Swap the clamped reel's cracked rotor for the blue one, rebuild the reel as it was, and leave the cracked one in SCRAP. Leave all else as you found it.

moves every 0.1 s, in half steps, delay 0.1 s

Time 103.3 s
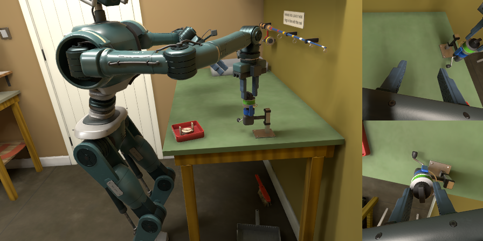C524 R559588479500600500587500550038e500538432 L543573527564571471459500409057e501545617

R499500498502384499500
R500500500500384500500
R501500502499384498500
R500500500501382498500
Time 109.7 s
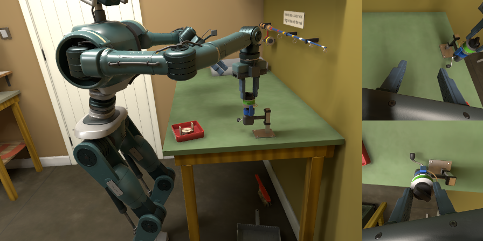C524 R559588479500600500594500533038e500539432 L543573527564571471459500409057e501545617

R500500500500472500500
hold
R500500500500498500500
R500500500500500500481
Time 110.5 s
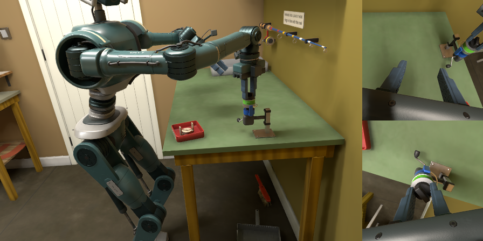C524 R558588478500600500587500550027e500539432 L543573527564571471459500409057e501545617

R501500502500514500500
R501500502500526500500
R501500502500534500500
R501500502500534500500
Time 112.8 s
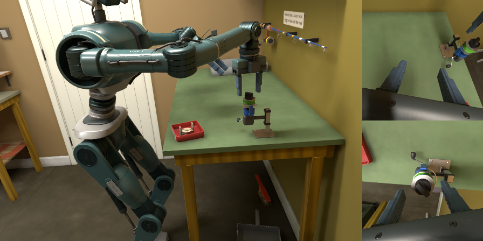C524 R558583478501600500596499527068e500537432 L543573527564571471459500409057e501545617

R486444466498498478500
R481456455497496468500
R478466450498496463500
R478468452500498463500
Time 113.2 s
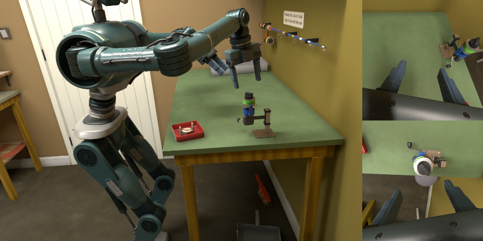C524 R555572471519598498594482529075e496532421 L543573527564571471459500409057e501545617

R480468452499498465500
R480468452499496465500
R482472459498496471500
R485480469498498478500
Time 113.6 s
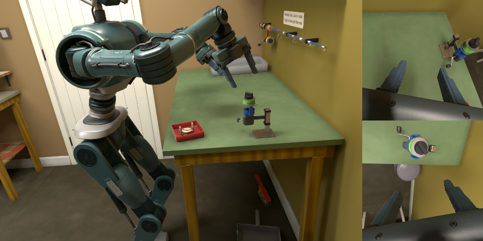C524 R551565461544590499586459531075e486532404 L543574527564571471459500409057e501545617

R492490486
hold
R500500500500500500500
hold
hold
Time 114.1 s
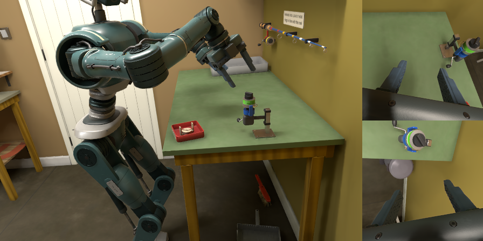C524 R549563459550587498582453532075e481532399 L543574527564571471459500409057e501545617

hold
hold
hold
hold
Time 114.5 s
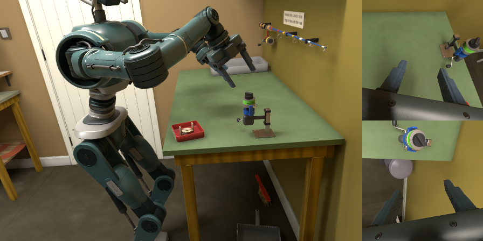C524 R549563459550587498582453532075e481532399 L543573527564571471459500409057e501545617

hold
hold
hold
hold
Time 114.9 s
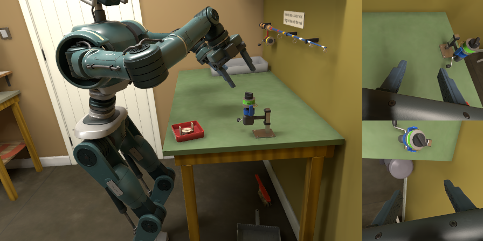C524 R549563459550587498582453532075e481532399 L543573527564571471459500409057e501545617

done
